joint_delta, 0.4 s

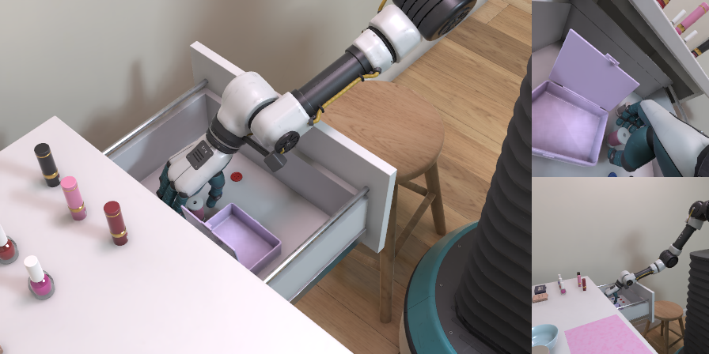R joints 17 23 53 17 -30 2, 495 -480 629, 4 -10 -99, 97 -22 6, 42, tips 15 18 124, 22 76 125, 4 75 125, -12 76 122, -28 78 110. Torso joints 337. Camera 978 166 1669, -45 -45 -77, -69 73 -2

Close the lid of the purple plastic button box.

R460523613492427543501t500499500i500500500m500501500r500500500l500500500
